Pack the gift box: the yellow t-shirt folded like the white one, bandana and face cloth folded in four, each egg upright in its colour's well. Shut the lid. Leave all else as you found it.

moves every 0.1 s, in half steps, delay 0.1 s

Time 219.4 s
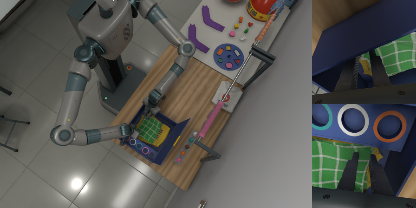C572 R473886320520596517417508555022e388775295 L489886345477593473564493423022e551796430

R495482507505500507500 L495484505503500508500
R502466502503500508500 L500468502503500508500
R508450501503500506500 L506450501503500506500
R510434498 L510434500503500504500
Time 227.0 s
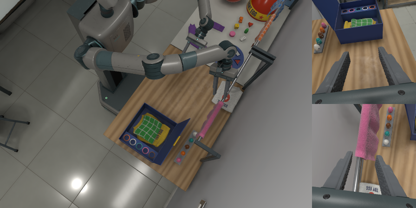C572 R592779348508584446423540550048e503727366 L552822421454553428416500554060e568781553

R500500498498500498500
hold
R493498497 L496498499500500500500
hold
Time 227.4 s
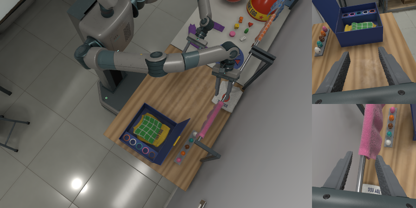C572 R594781347507583444423540550048e505730369 L552822421453550427416500554060e567782553

L498500500
hold
hold
R493498497 L493498497
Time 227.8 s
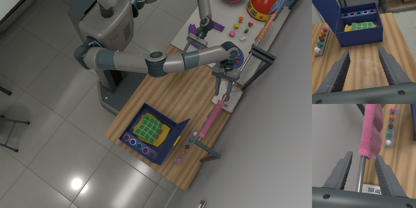C572 R595781347507583444423541550048e505730369 L552822421453550427416500554060e567783553

R491498496 L493498495
L493498495
R491498497
hold
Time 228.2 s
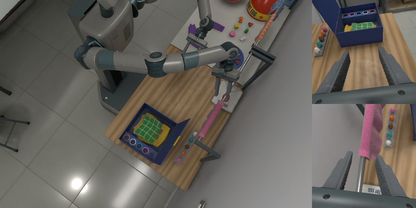C572 R594781347508583444423541550048e505730369 L552822420453550427416500554060e567783553

R494498501
hold
R496500499
R498514488
R498530478
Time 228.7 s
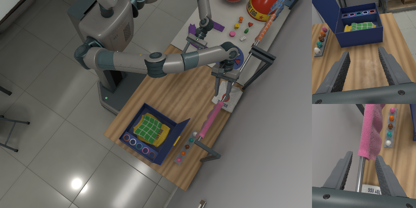C572 R594781347508583444423541550048e504729368 L551822420453550427416500554060e567783553

R500544467
R502546465
R502546465
R500542467
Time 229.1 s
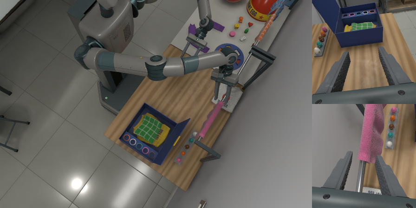C572 R595787343507583444423540550048e505733366 L551822420453550427416500554060e567783553

R498530478
hold
hold
hold
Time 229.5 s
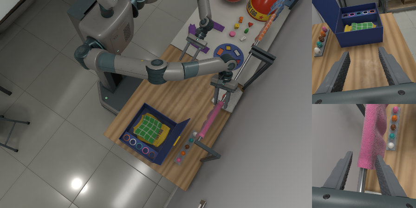C572 R595793338507583444423540550048e505736363 L551822420453550427416500554060e567783553

R496498499500500498495
hold
R496498499500500500495
hold
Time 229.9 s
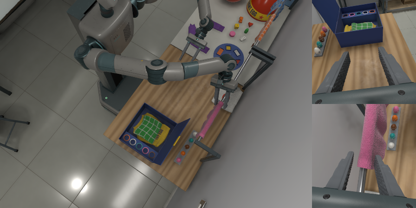C572 R596793338508583444423541550043e505736363 L551822420453550427416500554060e567783553

R494498501500500500495
hold
R494498499500500500495
hold
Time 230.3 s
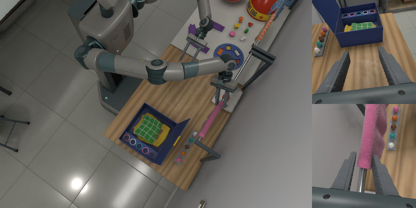C572 R595793338508583444423541550033e505736363 L551822420453550427416500554060e567783553

R496498499500500500495
hold
R498498498500500498495 L498498498
hold
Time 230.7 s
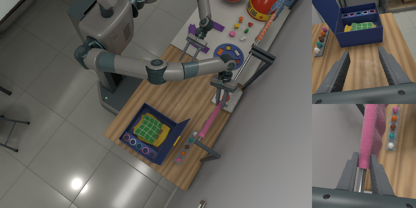C572 R595793338507583444423540550023e505736363 L551822420453550427416500554060e567783553

R498498498500500498495
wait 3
R498496498
R498494500
R498492500
R498490502
hold
R497488505
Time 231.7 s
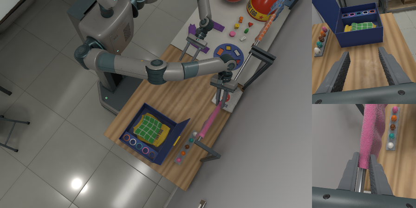C572 R595793339507583444423540550020e505736363 L551822420453550427416500554060e567783553

R497486505
R497484507
R497482507
R497482507
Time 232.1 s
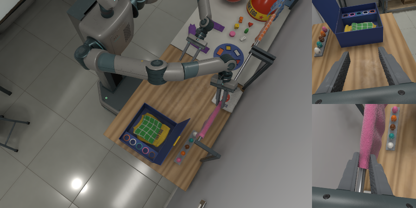C572 R595793339507583444423540550020e505736363 L552822420453550427416500554060e567783553

R497482507
R497482507
R497480509
R497480509
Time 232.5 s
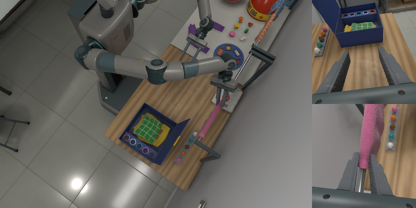C572 R595792339507583444423540550020e505736363 L552822420453550427416500554060e567783553

R497480509
R497480507
R497482507
R497484505500500498505
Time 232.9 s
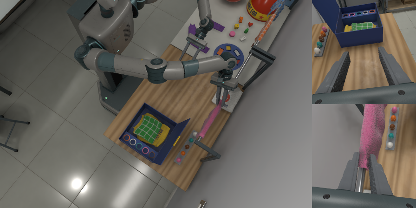C572 R595791340507583444423540550020e505735364 L551822420453550427416500554060e567783553

R497486505
R499488504500500500505
R499490504500500500505
R497490505500500500505
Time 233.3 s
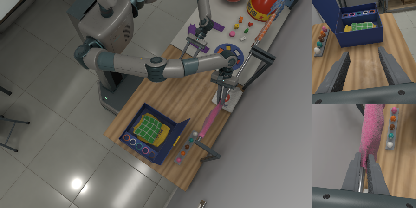C572 R595788341507583444423540550012e505734365 L551822420453550427416500554060e567783553

R495490505500498498505
R495490505500498498505
R494492503500500498505
R496496501502500500505
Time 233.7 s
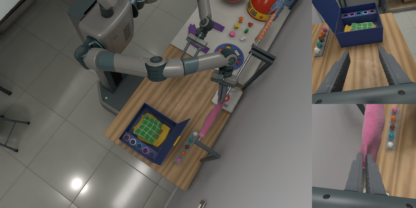C572 R595787342508582444423541549006e505733365 L551822420453550427416500554060e567783553

R496498501
R496500501500500500505
hold
hold
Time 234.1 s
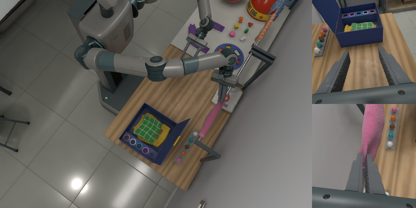C572 R595787342508583444423541550005e505733365 L551822420453550427416500554060e567783553

R496498499
hold
hold
hold
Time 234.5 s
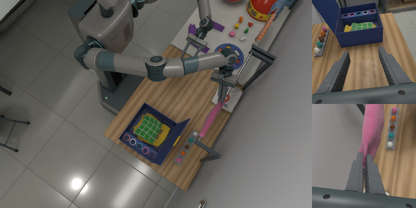C572 R595787342508582444423541550005e505733366 L551822420453550427416500554060e567783553

hold
hold
hold
hold
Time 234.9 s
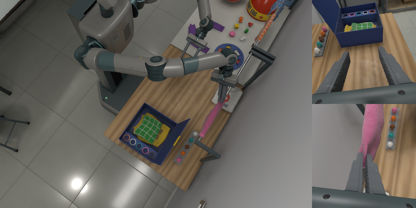C572 R595787342508582444423541550005e505733366 L551822420453550427416500554060e567783553

hold
hold
hold
hold
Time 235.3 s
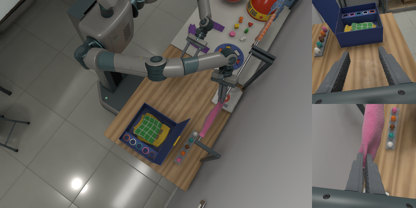C572 R595787342508582444423541550005e505733366 L551822420453550427416500554060e567783553

hold
hold
R494482501500500498490
R491466504
R489454506499500496500
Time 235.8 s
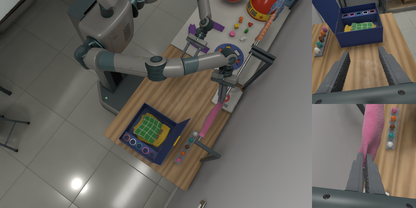C572 R595787342508582444423541550005e505733366 L551822420453550427416500554060e567783553

R485452509501498496500
R484452511501498496500
R484454513501498496500
R484456513501498496500
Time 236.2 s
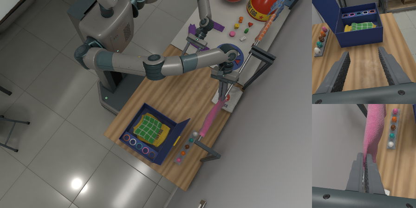C572 R594780344510582444424542549005e502727365 L551822420453550427416500554060e567783553

R484458515503498495500
R482460515
R483462517504498497500
R481464520506498497500e486476502
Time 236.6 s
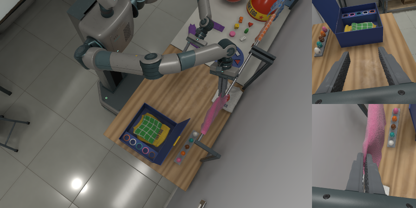C572 R591772346513583445425544549005e499722363 L552822420453550427416500554060e567783553

R482462524505496495500
R478460526507496495500
R477462531509496494500
R477464532509496494500
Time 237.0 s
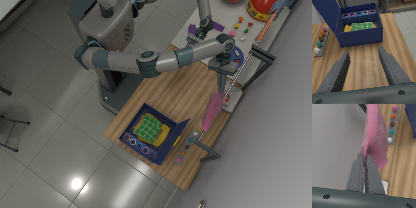C572 R589766350516584448425544549005e496717362 L551822420453550427416500554060e567783553

R478468536509494494500
R476470537511494494500
R476476537511494492500
R476482535513494492500
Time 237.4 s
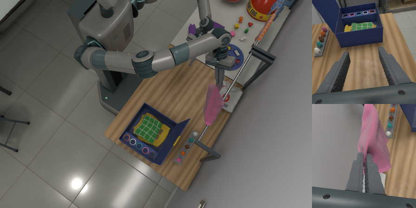C572 R586760356520586453425544549005e492712360 L551822420453550427416500554060e567783553

R475490533513494492500
R477496532513492494500
R479498530515492493500
R479500532517492493500
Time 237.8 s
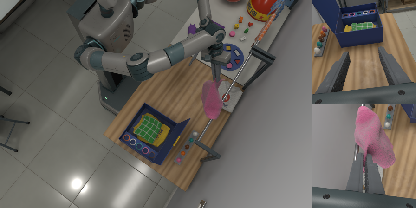C572 R583758362525588460425544549005e487709355 L551822420453550427416500554060e567783553

R479502530517492493500
R479504530519492495500
R477504529519490495500
R475506529521490494500
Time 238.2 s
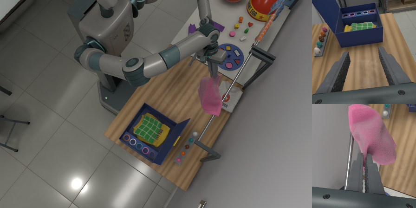C572 R580759368531590470424542549005e483709349 L551822420453550427416500554060e567783553

R470506528521490494500
R468508524523492494500
R461510521524492496500
R455514520526492497500
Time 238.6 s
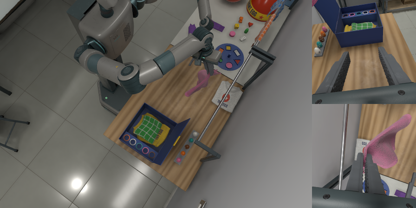C572 R576760373536592484423539550005e478711341 L551822420453550427416500554060e567783553

R450518517526492497500
R444524514528492499500
R439530511529492501500e455540433
R434534508531492501500e453546431
